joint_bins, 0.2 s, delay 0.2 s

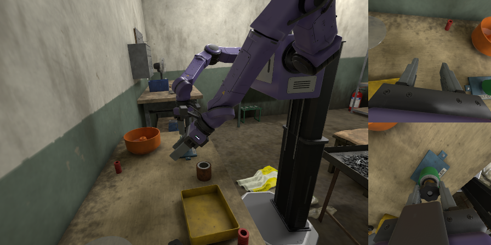R joints 100 -9 56 62 96 76 -102, 517 84 918, -1 0 -100, -60 -80 0, 42. L joints 139 40 -1 120 -12 30 133, 547 334 947, 72 -6 -69, -9 -100 0, 50. Torso joints 811. Camera 494 865 1246, 3 -94 -34, -100 -1 -7

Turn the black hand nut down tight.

129 127 126 128 131 126 211 88 128 128 128 128 128 128 128 136 128
